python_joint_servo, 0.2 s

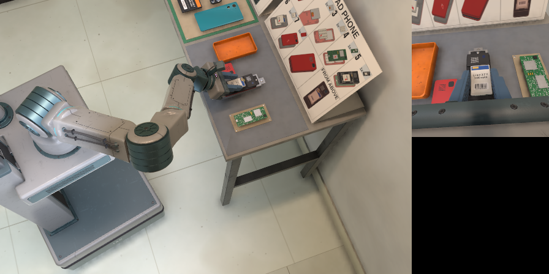R joints -116 -64 -116 126 32 -52 109, 621 -124 62, 78 -17 -61, -21 -98 0, 33. Torso joints 472. Base. Camera 158 -659 1397, 20 30 -93, 85 -52 1
arm.servo_j([-2.033, -1.109, -2.024, 2.199, 0.557, -0.904, 1.903])
arm.gripper.move(0.033)
torso.move(0.472)
base.move(0.000, 0.000, 0.000)

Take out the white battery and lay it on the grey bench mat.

arm.servo_j([-1.924, -1.081, -2.001, 2.290, 0.524, -0.891, 1.908])
arm.gripper.move(0.028)
